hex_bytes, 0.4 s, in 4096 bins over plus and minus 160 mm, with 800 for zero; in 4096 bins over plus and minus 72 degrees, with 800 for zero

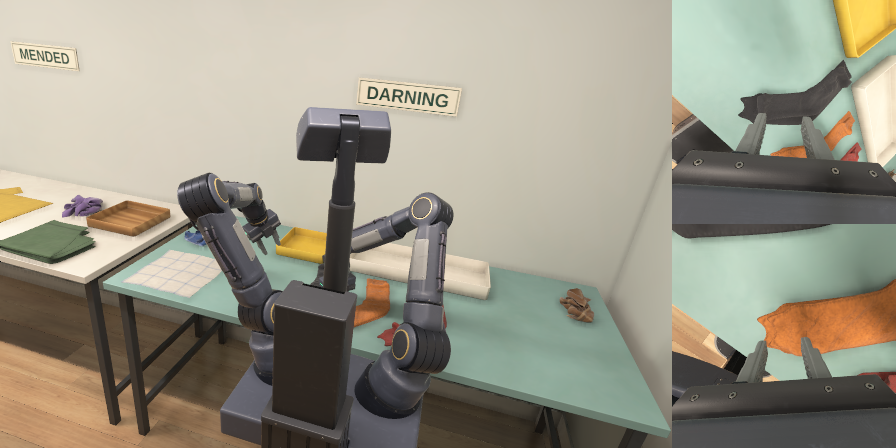R 58 796 1154, 0 100 1, 86 -1 52, 42. L -170 647 1275, 28 91 32, 72 -42 56, 44. Base. Camera 861, 3 40 92, 100 -8 0

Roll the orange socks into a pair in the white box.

8048529198007FF7F99F58008008008008008009A4800800800
